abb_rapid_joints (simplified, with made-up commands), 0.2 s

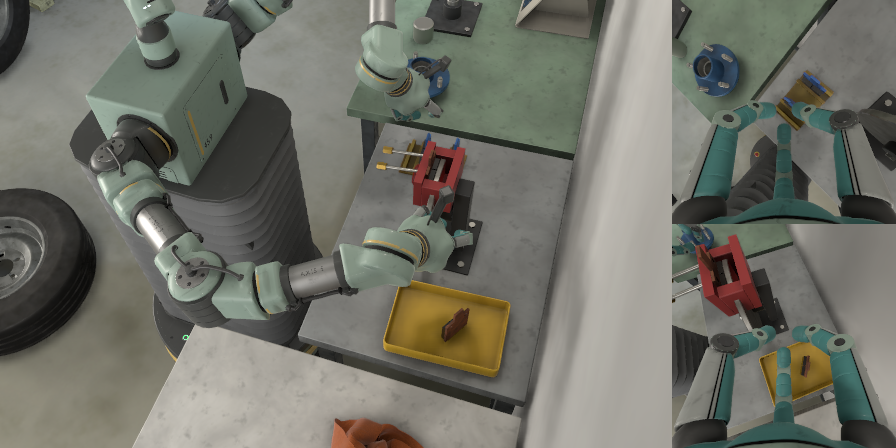R joints 103 38 -88 66 -74 83 -130, 638 -150 260, 19 71 -68, 72 -57 -40, 23, tips 0 -20 147, 17 10 147, -17 9 147. L joints 127 21 -121 108 -117 110 21, 494 193 185, 22 47 -85, 94 -35 5, 22, tips 0 19 146, 16 -10 146, -17 -9 146. Torso joints 264. Base. Camera 765 -789 1217, -27 51 -82, 93 37 -7
T_ROB_R: MoveAbsJ [102.7,38.4,-87.8,66.1,-74.3,83.4,-129.9], v10, fine, tool0;
T_ROB_R: g_MoveTo 22.7;
T_ROB_R: Set_thumb [0.0,-19.6,146.8];
T_ROB_R: Set_index [16.8,9.9,146.6];
T_ROB_R: Set_middle [-16.5,9.2,146.6];
T_ROB_L: MoveAbsJ [126.8,20.7,-121.2,108.3,-116.7,110.1,20.8], v10, fine, tool0;
T_ROB_L: g_MoveTo 22.2;
T_ROB_L: Set_thumb [0.0,19.1,146.4];
T_ROB_L: Set_index [16.1,-9.8,146.1];
T_ROB_L: Set_middle [-16.8,-9.5,146.4];
Set_torso [263.7];
Set_base [0.0,0.0,0.0];

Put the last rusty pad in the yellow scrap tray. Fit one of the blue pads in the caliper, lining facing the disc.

T_ROB_R: MoveAbsJ [104.4,36.3,-86.5,67.3,-74.4,86.1,-138.9], v200, fine, tool0;
T_ROB_R: g_MoveTo 22.9;
T_ROB_R: Set_index [16.6,9.7,146.5];
T_ROB_R: Set_middle [-16.5,9.0,146.1];
T_ROB_L: MoveAbsJ [123.8,19.8,-121.5,104.0,-115.2,111.7,24.4], v100, fine, tool0;
T_ROB_L: g_MoveTo 22.6;
T_ROB_L: Set_thumb [0.0,19.2,146.4];
T_ROB_L: Set_index [16.4,-10.1,146.3];
T_ROB_L: Set_middle [-16.7,-9.6,146.5];
Set_base [0.0,-0.1,0.0];
